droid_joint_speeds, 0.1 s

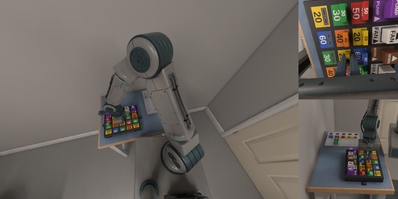R joints -32 31 26 126 -28 29 -21, 292 328 53, 0 1 -100, 98 19 0, 8. Torso joints 507. Camera -3 147 708, 59 -3 -81, -5 -100 0

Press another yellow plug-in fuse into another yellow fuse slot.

[0.00, 0.00, 0.00, 0.01, 0.00, -0.02, 0.00, 1.00, 0.003]
